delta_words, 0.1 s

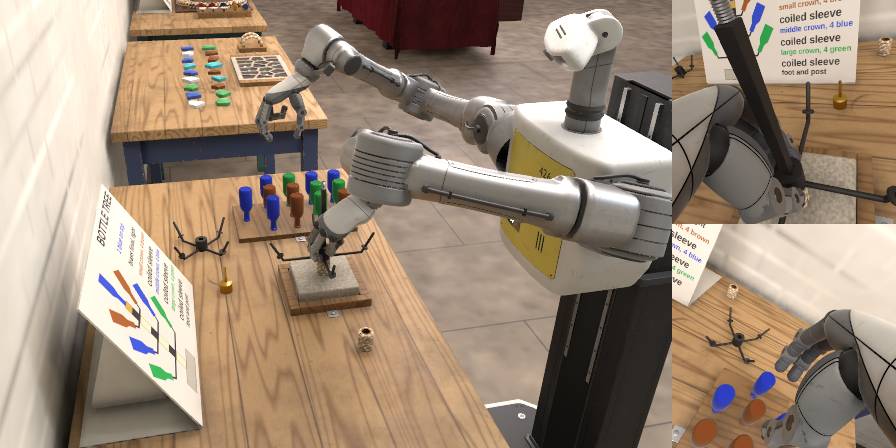R -119 571 1484, 2 99 -11, -98 1 -17, 50, tips 13 18 134, 26 85 135, 7 83 135, -11 43 71. L -20 717 1188, -27 93 25, 69 1 72, 23, tips 14 -25 134, 27 -64 136, 7 -65 135, -11 -46 60. Base. Camera 1577, 1 48 88, 100 -1 0

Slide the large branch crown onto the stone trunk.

R left 41 down 17 near 26 tipnear 3 cw 2 close 4t500499500i500499500m500499500r500500501 L right 3 up 11 near 2 open 4t500502500i500498500m500497500r500501501 B500500500
